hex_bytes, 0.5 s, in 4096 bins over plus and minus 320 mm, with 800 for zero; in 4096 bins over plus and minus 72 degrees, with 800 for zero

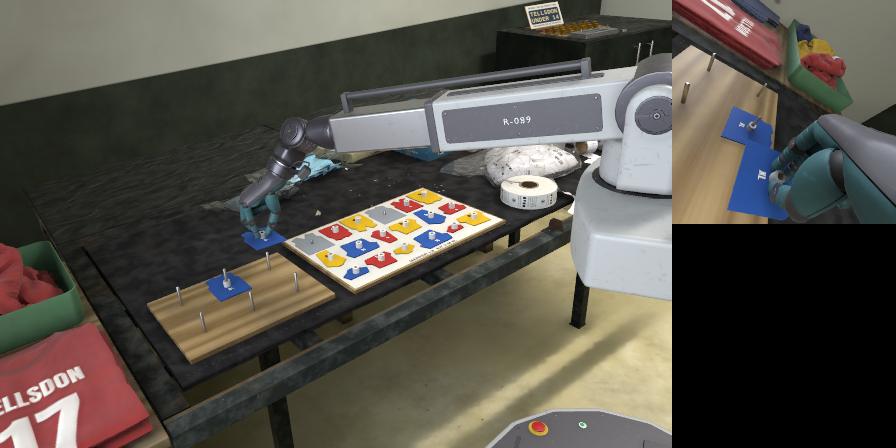R -210 564 1139, -1 100 0, -97 -1 -26, 7, tips 16 37 122, 23 60 122, 6 57 123, -8 29 68, -17 31 60. Base. Camera 662, -4 44 90, 100 8 0

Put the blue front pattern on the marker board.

6B95708C88007FE7F2FFF800800800800800800800800800800800800800800800800800800
